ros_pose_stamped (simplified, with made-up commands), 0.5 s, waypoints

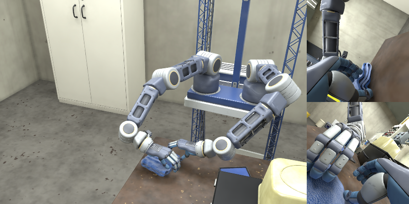R 841 -65 853, -6 48 -88, 10 88 47, 35, tips 13 16 104, 18 64 105, 3 64 105, -11 64 102. L 765 -88 845, 13 -57 -81, 7 82 -57, 35, tips 13 -16 104, 18 -63 105, 3 -64 105, -11 -64 102. Camera 1666 267 1618, -79 -39 -48, -44 90 -1
right_pose: {position: {x: 0.8412, y: -0.0653, z: 0.8528}, orientation: {x: -0.039, y: -0.968, z: -0.245, w: 0.039}}
right_gripper: {position: 0.0353}
right_thumb: {thumb_x: 0.0130, thumb_y: 0.0159, thumb_z: 0.1044}
right_index: {index_x: 0.0182, index_y: 0.0638, index_z: 0.1053}
right_middle: {middle_x: 0.0035, middle_y: 0.0637, middle_z: 0.1051}
right_ring: {ring_x: -0.0105, ring_y: 0.0638, ring_z: 0.1025}
left_pose: {position: {x: 0.7651, y: -0.0877, z: 0.8454}, orientation: {x: 0.013, y: 0.951, z: -0.301, w: 0.071}}
left_gripper: {position: 0.0353}
left_thumb: {thumb_x: 0.0125, thumb_y: -0.0156, thumb_z: 0.1042}
left_index: {index_x: 0.0179, index_y: -0.0632, index_z: 0.1049}
left_middle: {middle_x: 0.0033, middle_y: -0.0637, middle_z: 0.1053}
left_ring: {ring_x: -0.0108, ring_y: -0.0640, ring_z: 0.1024}

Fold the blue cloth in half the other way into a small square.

right_pose: {position: {x: 0.8410, y: -0.0651, z: 0.8738}, orientation: {x: -0.039, y: -0.968, z: -0.246, w: 0.039}}
right_gripper: {position: 0.0368}
right_thumb: {thumb_x: 0.0117, thumb_y: 0.0148, thumb_z: 0.1044}
right_index: {index_x: 0.0182, index_y: 0.0637, index_z: 0.1053}
right_middle: {middle_x: 0.0039, middle_y: 0.0633, middle_z: 0.1051}
right_ring: {ring_x: -0.0112, ring_y: 0.0638, ring_z: 0.1019}
left_pose: {position: {x: 0.7651, y: -0.0876, z: 0.8449}, orientation: {x: 0.012, y: 0.951, z: -0.301, w: 0.071}}
left_gripper: {position: 0.0379}
left_thumb: {thumb_x: 0.0135, thumb_y: -0.0126, thumb_z: 0.1050}
